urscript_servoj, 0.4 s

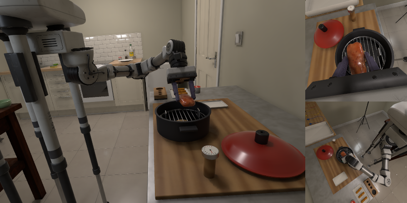R joints -53 80 72 119 77 75 21, 671 -164 132, 5 -62 -78, -100 -7 -1, 50. Torso joints 630. Camera 546 -765 345, 0 94 -34, 100 -3 -7
servoj([-0.9191, 1.3964, 1.2495, 2.0738, 1.3428, 1.3003, 0.3715])
rq_move(138)
set_torso([0.630])

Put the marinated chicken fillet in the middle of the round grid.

servoj([-0.8910, 1.3761, 1.2761, 2.0930, 1.3407, 1.2972, 0.4120])
rq_move(149)
